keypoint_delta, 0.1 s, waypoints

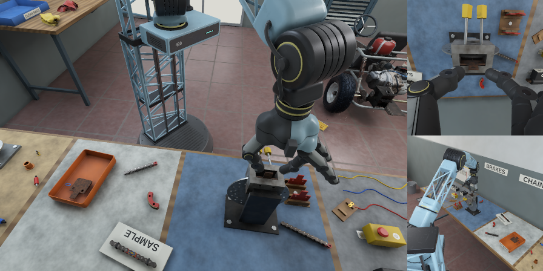R 180 412 282, 8 100 -1, 99 -8 -13, 35, tips 0 -30 176, 30 125 157, 0 28 178, -30 125 157. Camera 676, 3 74 68, 100 -3 0

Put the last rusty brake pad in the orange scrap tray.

R500519500509499497491501501t500505500i500499501m500495500r500499501
